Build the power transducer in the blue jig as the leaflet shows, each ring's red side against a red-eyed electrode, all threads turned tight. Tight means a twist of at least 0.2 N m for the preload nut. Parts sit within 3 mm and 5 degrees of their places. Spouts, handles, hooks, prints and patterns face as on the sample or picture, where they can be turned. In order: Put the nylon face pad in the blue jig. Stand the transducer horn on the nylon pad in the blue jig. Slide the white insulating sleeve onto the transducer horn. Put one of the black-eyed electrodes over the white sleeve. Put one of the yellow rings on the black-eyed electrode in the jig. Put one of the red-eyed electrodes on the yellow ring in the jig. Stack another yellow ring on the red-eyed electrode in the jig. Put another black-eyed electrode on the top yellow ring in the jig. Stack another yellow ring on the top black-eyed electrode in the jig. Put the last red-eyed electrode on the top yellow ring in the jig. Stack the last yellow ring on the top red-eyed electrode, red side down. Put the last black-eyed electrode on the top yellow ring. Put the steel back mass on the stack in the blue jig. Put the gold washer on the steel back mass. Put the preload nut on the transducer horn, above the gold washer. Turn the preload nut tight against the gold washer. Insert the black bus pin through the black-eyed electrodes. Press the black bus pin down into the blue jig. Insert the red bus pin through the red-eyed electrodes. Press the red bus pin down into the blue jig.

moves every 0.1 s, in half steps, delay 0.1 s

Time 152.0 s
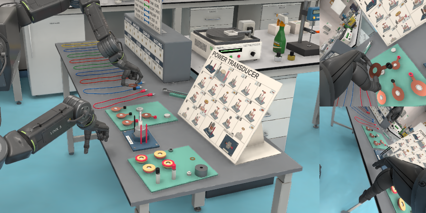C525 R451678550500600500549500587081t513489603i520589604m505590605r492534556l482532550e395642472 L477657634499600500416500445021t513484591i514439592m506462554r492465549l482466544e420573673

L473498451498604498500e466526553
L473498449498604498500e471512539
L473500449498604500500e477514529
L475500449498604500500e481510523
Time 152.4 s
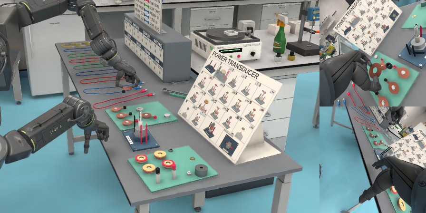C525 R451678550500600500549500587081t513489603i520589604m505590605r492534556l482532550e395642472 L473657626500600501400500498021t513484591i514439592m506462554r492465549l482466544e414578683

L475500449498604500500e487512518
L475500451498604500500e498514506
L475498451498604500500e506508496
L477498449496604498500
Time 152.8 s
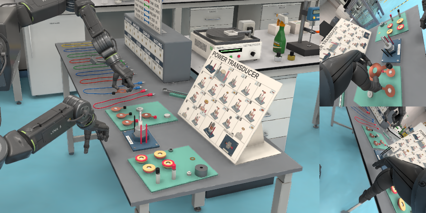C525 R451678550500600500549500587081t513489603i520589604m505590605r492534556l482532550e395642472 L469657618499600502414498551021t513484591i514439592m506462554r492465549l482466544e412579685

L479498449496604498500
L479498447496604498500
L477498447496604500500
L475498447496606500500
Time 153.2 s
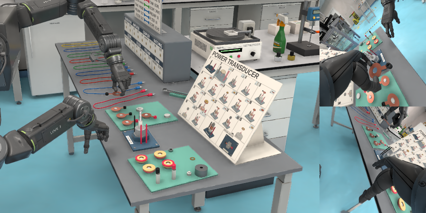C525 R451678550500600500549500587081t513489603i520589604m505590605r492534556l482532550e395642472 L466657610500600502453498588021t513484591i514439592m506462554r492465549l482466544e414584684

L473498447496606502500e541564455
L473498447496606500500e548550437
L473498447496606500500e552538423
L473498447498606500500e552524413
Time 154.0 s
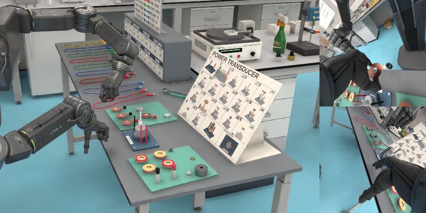C525 R451678550500600500549500587081t513489603i520589604m505590605r492534556l482532550e395642472 L458657593500600500564500577021t513484591i514439592m506462554r492465549l482466544e429597662

Re500500502 L487498476500552500500e522474435
L490498488500530500500e513484458
L494498496e507492478
Le502494490
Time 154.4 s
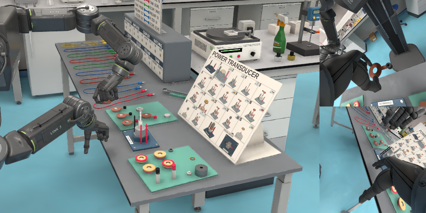C525 R451678550500600500549500587081t513489603i520589604m505590605r492534556l482532550e395642472 L456657589500600500583500556021t513484591i514439592m506462554r492465549l482466544e432594654

hold
hold
hold
hold
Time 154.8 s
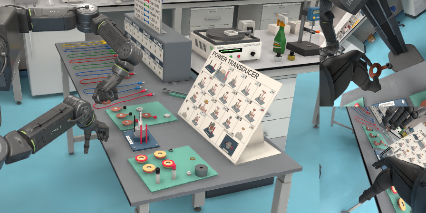C525 R451678550500600500549500587081t513489603i520589604m505590605r492534556l482532550e395642472 L456657589500600500584500555021t513484591i514439592m506462554r492465549l482466544e432593653

B503497502
B510490508
B520479517
B531469526
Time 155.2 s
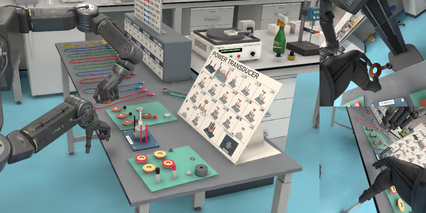C525 R454677550500600500548500588081t513489603i520589604m505590605r492534556l482532550e397642471 L458657589500600500583500556021t513484591i514439592m506462554r492465549l482466544e433593652

B538461531
B542458534
B541459533
B538463530
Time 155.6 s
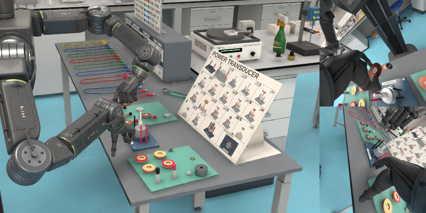C525 R477678546499600500539500592081t513489603i520589604m505590605r492534556l482532550e424642464 L477657585499600500577500563021t513484591i514439592m506462554r492465549l482466544e444593647

B530470525
B520479517
B509491508
hold
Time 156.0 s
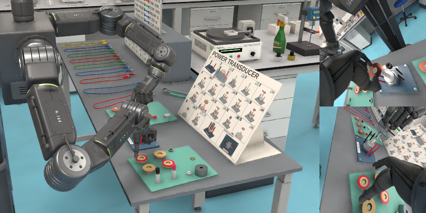C525 R492678545499600500533500594081t513489603i520589604m505590605r492534556l482532550e447642459 L490657585499600500573500568021t513484591i514439592m506462554r492465549l482466544e454593645

hold
hold
hold
hold
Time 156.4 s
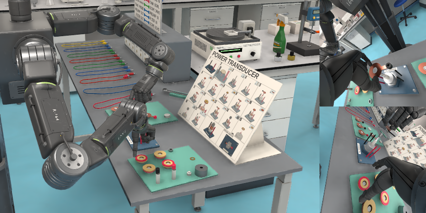C525 R490678546500600500533500594081t513489603i520589604m505590605r492534556l482532550e448642459 L488657585500600500573500568021t513484591i514439592m506462554r492465549l482466544e454593645

hold
hold
hold
hold
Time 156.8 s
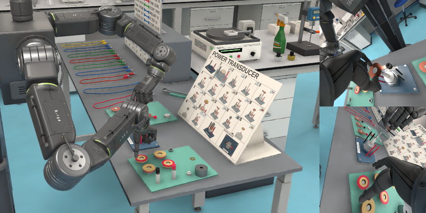C525 R491678546500600500533500594081t513489603i520589604m505590605r492534556l482532550e448642459 L489657585500600500573500568021t513484591i514439592m506462554r492465549l482466544e454593644

hold
hold
hold
hold
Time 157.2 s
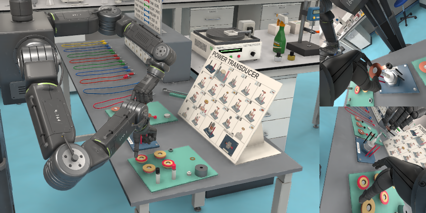C525 R491678546500600500533500594081t513489603i520589604m505590605r492534556l482532550e448642459 L489657585500600500573500568021t513484591i514439592m506462554r492465549l482466544e454593644

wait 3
R498498500500496500500t500504501i500493501m500496500 L496498499504502503500
R496500499500488500500t500510501i500487501m500490500 L495500497505502505500
R496506499500474500500t500511501i500486501m500488500 L495508497507502507500
R495516497500462500500t500513500i500489500m500488500 L495520497507502507500
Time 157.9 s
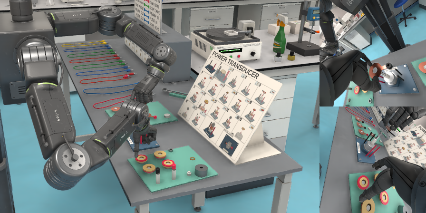C525 R491678546500600500532500595078t513493604i520582605m505586605r492534556l482532550e448642459 L489657585499600501574500568021t513484591i514439592m506462554r492465549l482466544e454593643

R495532497500460500500t500505500i500496500m500494500 L496540499
R496544497500466498500t500505500i500497500m500495500 L496558499
R496544499t500505500m500498500 L496572501e506540483
R496534501t500517499i500493500m500493499r500500498l501501498 L496578501
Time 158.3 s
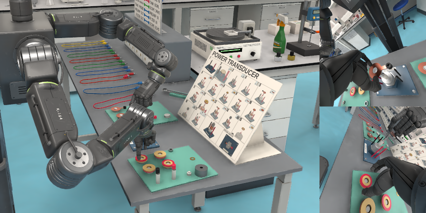C525 R490682545500600500513500599057t513504604i520572606m505575605r492534556l482532550e450641459 L489662584495600504574501567021t513484591i514439592m506462554r492465549l482466544e456596641

R496520501498496500500t500504500i500499500m500498500r500500499l501500500 L496576501
Rt500498500i500501500 L496570501
Rt500492500r500500501l500500501 L498554502
Rt500495500 L498536502
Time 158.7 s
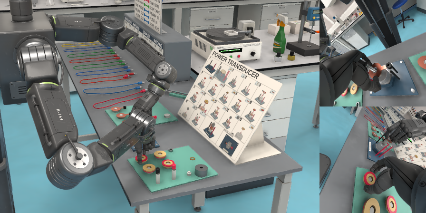C525 R490687545500600500508500600046t513512604i520570606m505571605r492534555l482532550e450642460 L488674584495600504574501567021t513484591i514439592m506462554r492465549l482466544e456603638

Rt500498500 L498518502
hold
R498500500
hold
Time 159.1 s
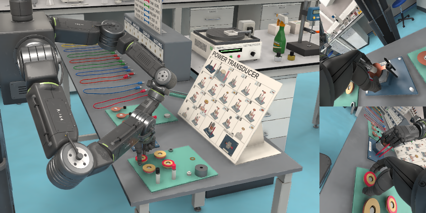C525 R490687545500600500508500600052t513507604i520571606m505571605r492534556l482533550e450642460 L489678584495600504574501567021t513484591i514439592m506462554r492465549l482466544e456606637

L498502502
hold
R498498502t500503500i500498500m500497500 Lt500497499i500504499r500499500l500499500
Rt500509500i500493500m500492500 Lt500499500i500501500
Rt500502500i500500499m500499500 Lt500501500i500499500r500501500l500501500
Rt500507500i500497500m500497500r500500499l500500499 Lt500502500r500501500l500501500
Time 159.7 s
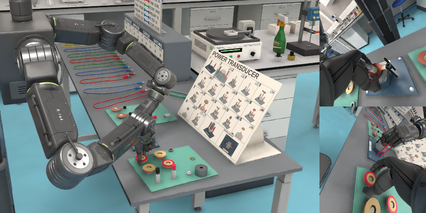C525 R490687545500600500508500600043t513511605i520567606m505567605r492534556l482533550e450642460 L489678584496600504574501567021t513484591i514439592m506462554r492465548l482465544e456606637

Rt500503500i500497500m500496500r500501500l501500500 Lt500503500i500497500
Rt500504500i500495500r500501500l501500500 Lt500503500i500497500
Rt500504500i500495500m500495500r500500501l500500501 Lt498505500i499493499m500500501r500500501l500500501
Rt500502500i500499500m500499500 Lt499505501i499494500m500501504r500501502l501501502
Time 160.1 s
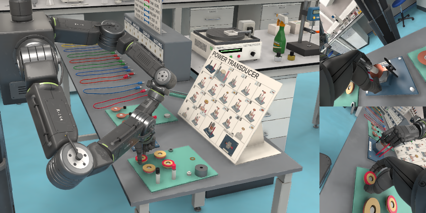C525 R490687545500600500508500600038t513514605i520565605m505564605r492534555l483533550e450642460 L489678584496600504574501567025t513487591i514436592m506462554r492466548l482467544e456606637

Rt500507499i500498500m500497499r500500499l500500499 Lt500504500m500500505r500499504l501500505
Rt501511498i500496499m500495498r500500497l500500498 Li500498500m500500505r499500504l501500505
Rt501512498l501500498 L496500501m500500504r499500505l500500505
Rt500513497i499494499m500493498l501500498 L494492499m500501503r499501505l500500504
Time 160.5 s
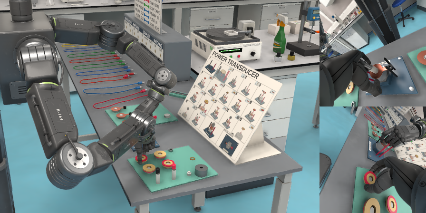C525 R490687545500600500508500600035t513516605i520563605m505563605r492534555l482533550e450642460 L489678585496600504574501567032t513491591i513430592m506463559r492466551l483467547e456606637

Rr500500498l501500498 L494478499m500501502r500500504l500500505
Rm500494499r500500498 L494446499r500499504l500499504e503466507
R498496502t500513498i500496500r500500498l500500498 L496412499m500500501r500498504l500499500e499442514
R498484502t500509499i500498500m500496500r500500498l500500498e501500504 L495384507500494498500r500498502l500500499e494426529
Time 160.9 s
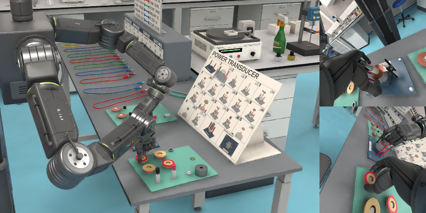C525 R490687545500600500508500600034t513516604i520562605m505562605r492534552l483533547e450642460 L489676584495600504574501567032t513492591i513430592m506464562r492467556l482467553e456605638

R497466504m500495499r500500498e508494500 L492374519500486498500r500499499l500501498e485422546
R498432512500504500500r500500498l500500498 L485376544500466500500r500500498l500500499e465422574
R496398528500510500500i499496499r500501498l500501498 L480388567500446500500l500500499e443426599
R494376562500526500500e559496532 L474418591500426498500e419438620
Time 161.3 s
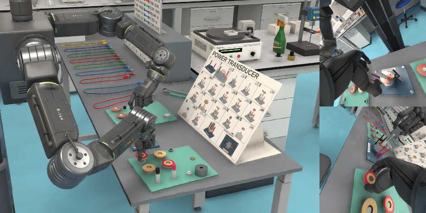C525 R490683545500600500509500600034t513516604i520562605m505563606r492534550l482533545e451641460 L488658587496600504570499572032t513492591i513430592m506463562r492466557l482467551e454593645

R490368600500542500500e591498565 L469448604500414498500e401452627
R488384630500556500500t500511498m500494498r499501499l500501499e614502603 L466474609500410498500e390466621
R486402648500564500500t500512498i500495499m500493498e631486628 L466490607500410498500e385474607
R488430653502566498500e644446637 L466496607500408498500e378478598
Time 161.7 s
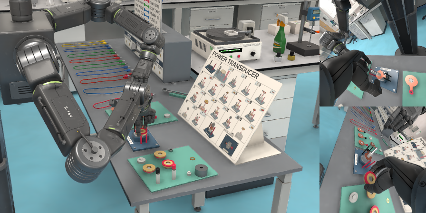C525 R490664558500600499526501597034t513516604i520562605m505563605r492535548l482534544e462641468 L484648601496600503535498594032t513492591i513430592m506463562r492466556l482467551e440584664

R487454648502566498500r500501499e650400638 L466498609499406496500e370480586
R491478616503554496500e622392614 L465498613499404496500e364482577
R494498578502538498500e581414584 L465498613499404494500e360488568
R498506542502522498500e542448547 L467496605499410494500e367506555
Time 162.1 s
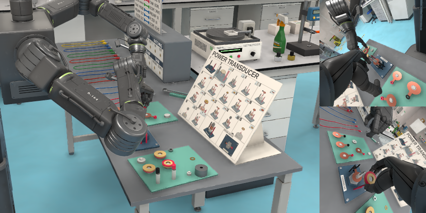C525 R488656581500600499556501583033t512516604i520562605m505563605r491536547l482535543e484631489 L480648618497600502485498599032t513492591i513430592m506463562r492466556l482467551e420580678

L469496594499418494500e379522543
L476496569499436496500e406526530
R500500500500502500500t501513497 L484498548498456498500
R500500498
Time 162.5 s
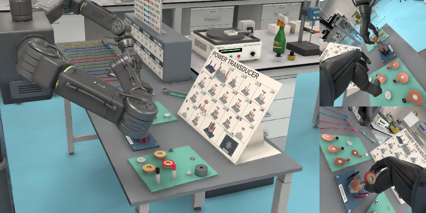C525 R487656586500600500564500577033t512516604i520562605m505563605r492536547l482535543e489624494 L475647634500600500443500582032t513492591i513430592m506463562r492466556l482467551e400582686

L496500511
L497500504502496500500
hold
L498498498
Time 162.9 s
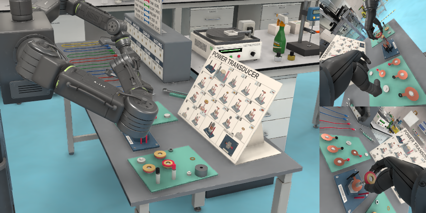C525 R488657586500600500564500576033t512516604i520562605m505563605r492536547l482535543e489624495 L474647638500600500435500576032t513492591i513430592m506463562r492466556l482467551e396583687

hold
hold
Rt502512498
hold
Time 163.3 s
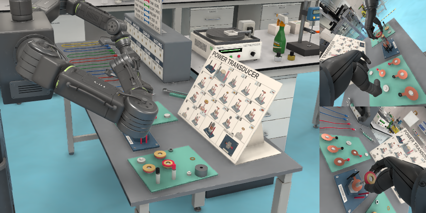C525 R488657586500600500564500577033t512516604i520562605m505563605r492536547l482535543e489624495 L474647638500600500435500576032t513492591i513430592m506463562r492466556l482467551e396583687

hold
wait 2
L499498496
hold
hold
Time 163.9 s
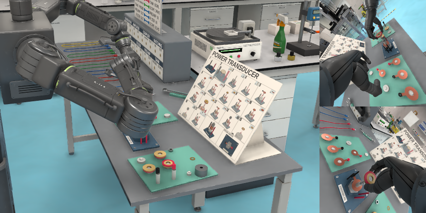C525 R488657586500600500564500577033t514516604i520562605m505563605r492536547l482535543e489624495 L474647637500600500435500576032t513492591i513430592m506463562r492466556l482467551e396583687

hold
R496502497498500498500
R496510497497500495500e505490503 L498500498
R495528497e506488501
R496546497e506486499
